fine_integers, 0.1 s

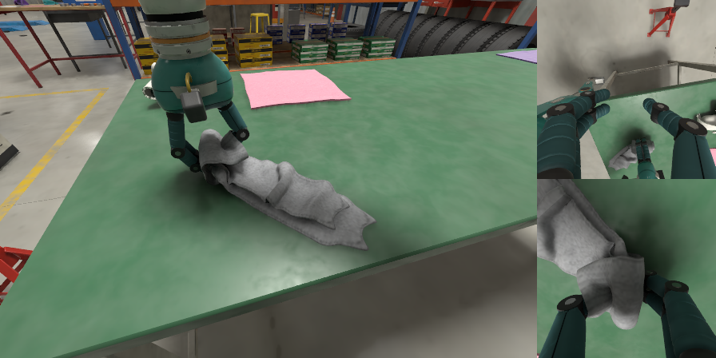R 450 67 838, 1 -3 -100, -27 96 -3, 8, tips 0 -15 142, 12 10 144, -12 10 144. L 379 341 1001, 0 0 -100, 100 -3 0, 45, tips 0 32 145, 12 -30 146, -12 -31 146. Base. Head -3 43. Camera 191 -4 1036, 73 -4 -68, -5 -100 0
44990,6688,83798,-4212,31098,-493,759,0,-1486,14235,1151,988,14416,-1152,978,14411,37934,34090,100067,-22501,-21917,-14,4531,0,3177,14539,1151,-3038,14627,-1151,-3089,14633,0,0,0,-511,7503

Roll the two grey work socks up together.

45082,6365,83802,-4210,31099,-490,33,0,-1440,14289,1151,843,14465,-1152,827,14461,37931,34097,100076,-22501,-21920,-17,4536,0,3234,14545,1151,-3036,14621,-1152,-3094,14639,0,-8,0,-508,7501
